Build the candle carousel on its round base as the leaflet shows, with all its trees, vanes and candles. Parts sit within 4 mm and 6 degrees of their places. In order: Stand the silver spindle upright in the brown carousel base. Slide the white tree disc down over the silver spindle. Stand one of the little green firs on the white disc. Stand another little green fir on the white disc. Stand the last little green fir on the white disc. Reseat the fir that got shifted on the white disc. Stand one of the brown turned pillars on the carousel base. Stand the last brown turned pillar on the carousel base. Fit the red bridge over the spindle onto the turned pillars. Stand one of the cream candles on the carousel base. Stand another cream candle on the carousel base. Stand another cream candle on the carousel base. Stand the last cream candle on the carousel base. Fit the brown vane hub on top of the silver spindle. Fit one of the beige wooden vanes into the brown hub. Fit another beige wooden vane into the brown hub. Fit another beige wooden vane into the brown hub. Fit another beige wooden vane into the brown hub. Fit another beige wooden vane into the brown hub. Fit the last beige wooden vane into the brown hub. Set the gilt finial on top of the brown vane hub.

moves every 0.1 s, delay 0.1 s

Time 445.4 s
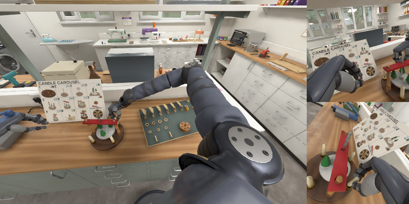C543 R440632353491599486408497539006t514536624i524558625m506556625r490543556l478542551e541554352 L367606322553578534501540408005t515463625i521443626m504443626r488443622l472440609e381581217 E459543

hold
hold
R500502501501500499500
R500504502502500498500
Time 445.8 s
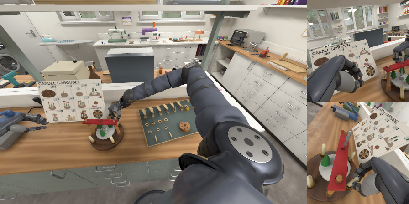C543 R440632353490599486408496539006t514536624i524558625m506556625r490543556l478542551e542554352 L367606322553578534501540409005t515463625i521443626m504443626r488443622l472440609e381581217 E459543

R500505501502500498500
R500506500
R500506500
R500505500
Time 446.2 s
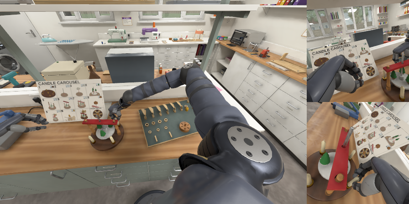C543 R440634353493599488408498539006t514536624i524558625m506556625r490543556l478542551e540555352 L367606322553578534501540408005t515463625i521443626m504443626r488443622l472440609e381581217 E459543

R500505500
R500506500
R500506500
R500504500
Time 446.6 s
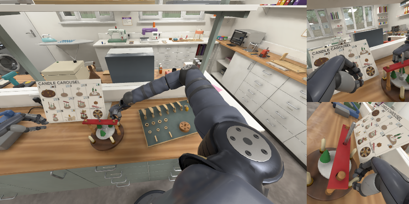C543 R440636353493599489408498539006t514536624i524558625m506556625r490543556l478542551e540556352 L367606322553578534501540408005t515463625i521443626m504443626r488443622l472440609e380581217 E459543

R500502500
hold
hold
R500500499500499500500t500505499i499497499m500497499
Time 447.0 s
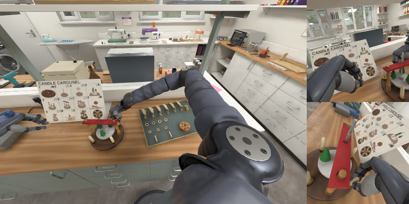C543 R440638353493599489408498539006t514536624i524558625m506556625r490543556l478542551e539557352 L367606322553578534501540408005t515463625i521443626m504443626r488443622l472440609e380581217 E459543

R500500500500498500500t500501500i500499500m500499500
Rt500499500i500501500m500501500
Rt500498500i500503500m500503500
Rt500497500i500504500m500504500
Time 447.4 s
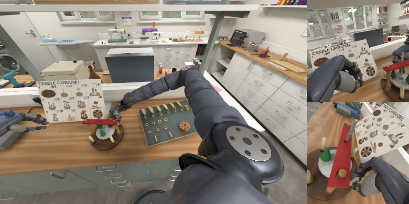C543 R440638354493599488407498537008t514534624i524559625m506557625r490543556l478542551e539557352 L367606322553578534501540409005t515463625i521443626m504443626r488443622l472440609e381581217 E459543

Rt500495500i500506500m500507500r500500501l500499501
Rt500494500i500506500m500507500r500499502l501498503
Rt501496500r500498506l501498506
Rr500499504l501499503
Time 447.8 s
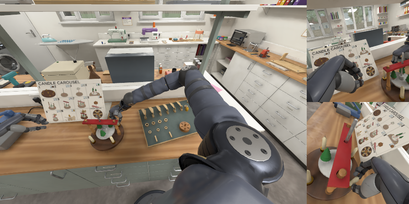C543 R440638353493599488407498537021t514529624i524565625m507565625r490542558l478541553e539557352 L367606322553578534501540408005t515463625i521443626m504443626r488443622l472440609e381581217 E459543

R501498499t501497500i500503500m500503500l501498503
R502488499t500489500i500511500m500511500r500500502l501499503
R505477500t500481500i500518500m500519500e509485501
R518472500501500499500t500475500i500524500m500524500r500500502l500500502e521481499 Le500498500
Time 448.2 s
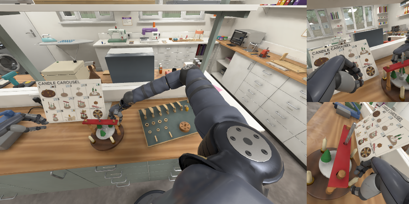C543 R441634353493599489407497537036t515522624i524573625m507573625r490541562l479539557e540556352 L367606322553578534501540408005t515463625i521443626m504443626r488443622l472440609e381581217 E459543

R534473499t500473500i499525500m500526500r500500502l500500502e536482497
R546484498501500499500t500481499i499516500r500500502e546491494 Le501504500
R551495499502499499500t500490499
R553505498i500503499r500499501
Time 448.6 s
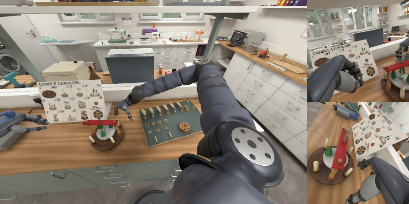C543 R456626353494599491407498537093t515492624i523601626m507601626r490541565l479539560e554549351 L367606322553578534500540408005t515463625i521443626m504443626r488443622l472440609e381581218 E459543

R552504499501500499500i500502500r500499501
R553505498501500498500m500501500
R553505498
R552505498501499499500
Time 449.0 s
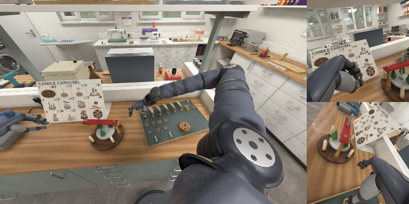C543 R479628353496600493407498537096t515491624i524603625m507603626r490540566l479539560e577552344 L367606322553578534500540408005t515463625i521443626m504443626r488443622l472440609e381582217 E459543

R552506498502499499500
R552505498
R553505498501500499500
R553505498501500498500
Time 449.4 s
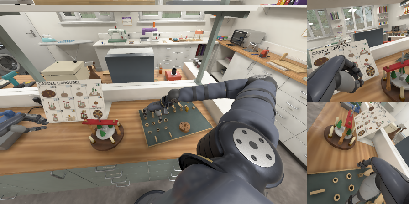C543 R502630352496600495407498536096t515491624i523603625m507603626r490540566l479539560e597555329 L367606322553578534500540408005t515463625i521443626m504443626r488443622l472440609e381582217 E459543

R553505499
R552505499501499499500
R552506499502499499500
R552508499e520505456
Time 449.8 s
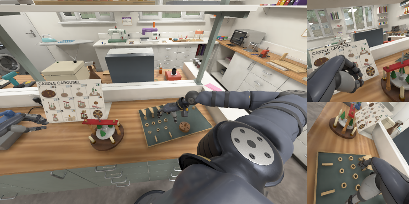C543 R525632352498600497407499536096t515491624i523603625m507603626r490540566l479539560e612558309 L367606322553578534500540408005t515463625i521443626m504443626r488443622l472440609e381582217 E459543

R552511499501500499500e515505460
R549516499502499499500e511506465
R545521499502499498500e507507473
R533522499
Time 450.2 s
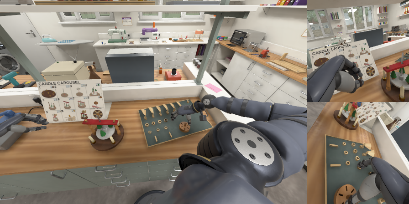C543 R547638352499600499406499535096t515491624i523603625m507603626r490540566l479539560e619560292 L367606322553578535500540409005t515463625i521443626m504443626r488443622l472440609e381582217 E459543

R520518500
R509510500
hold
R500500500
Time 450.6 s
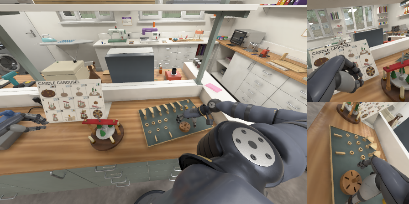C543 R555644351500600500406500535096t515491624i523603625m507603626r490540566l479539560e620562287 L367605322553578534500540408005t515463625i521443626m504443626r488443622l472440609e381582217 E459543

hold
R500501500t500505500i500497500m500497499
R499506501t500506500i500496500m500496499
R499511501t500505500i500496500m500495500
R499513501t500505500i500496500m500494500
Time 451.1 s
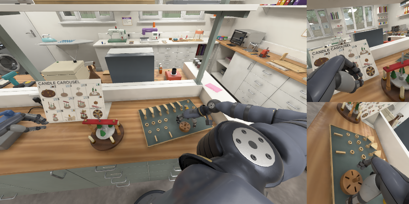C543 R555646352500600500406500535088t515496624i523599626m507600625r490540566l479539560e620562288 L367605322553578534501540409005t515463625i521443626m504443626r488443622l472440609e381582217 E459543

R499512501t500506500i500496500m500494500
R500509500t500506500i500496500m500495500
R500506500t500506500i500496500m500495500
R500503500t500506500i500496500m500495500
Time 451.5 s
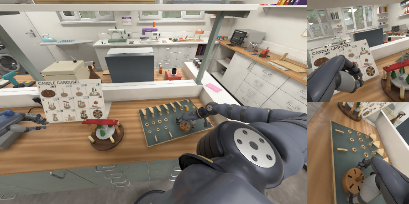C543 R555650352500600500406500535075t515503624i523594626m507593625r490540566l479539560e619563290 L367605322553578534501540408005t515463625i521443626m504443626r488443622l472440609e381582217 E459543

Rt500506500i500496500m500495500
Rt500505500i500496500m500495500
Rt500499500i500496500m500499500
Rt500504500i500499500m500498500
Rt500513500i500496500m500495500r500500498l500501498
Rt501521498i500493500m500491499r500500497l501500497
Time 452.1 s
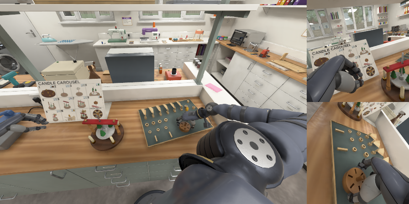C543 R554651352500600500406500535067t515506624i523589625m506588625r490540566l479539560e619564291 L367605322553578534501540408005t515463625i521443626m504443626r488443622l472440609e381582217 E459543

Rt501522498i500491500m500490499r500500497l501500497
Rt501522498i499489500m500488499r500500497l501500497
Rr500500497
R500498500r500500497l500500498
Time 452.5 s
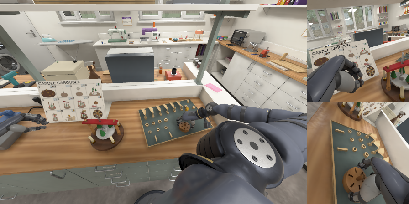C543 R554651352500600500406500535064t515509624i524589625m507588625r490540562l479539556e619564291 L367605322553578534501540408005t515463625i521443626m504443626r488443622l472440609e381582217 E459543

R500495500r500500497l500500498
R500489500
R500484500r500501497l500501498
R500480499
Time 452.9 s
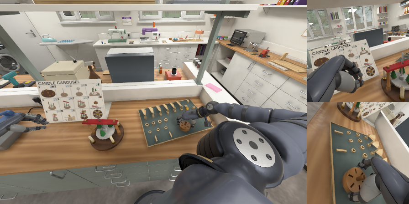C543 R554648352500600500406500535064t515509624i524589625m507588625r491540559l479539554e619563290 L367605322553578534500540408005t515463625i521443626m504443626r488443622l472440609e381582217 E459543

R500480499
R500488500r499501499l500501499
hold
hold
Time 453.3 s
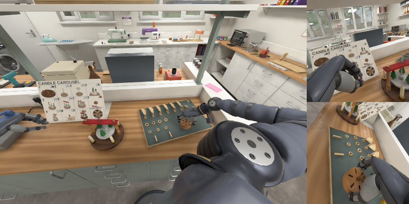C543 R554641352500600500406500535064t515509624i524589625m507588625r490541557l478541552e620561287 L367605322553578534501540409005t515463625i521443626m504443626r488443622l472440609e381582217 E459543

Rr500501499l500501499
R498498500
R488493498e499498504
R475487497e498495510
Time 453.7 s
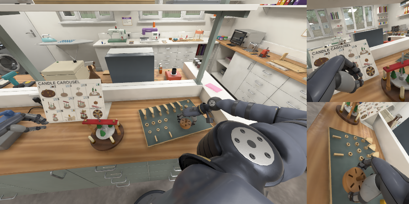C543 R554641352500600500406500535064t515509624i524589625m507588625r490542556l478542551e620561287 L367605322553578534500540408005t515463625i521443626m504443626r488443622l472440609e381582217 E459543

R462482496501499500500e496492518
R453481495e493495525
R449480494500499500500
R448479495500499500500
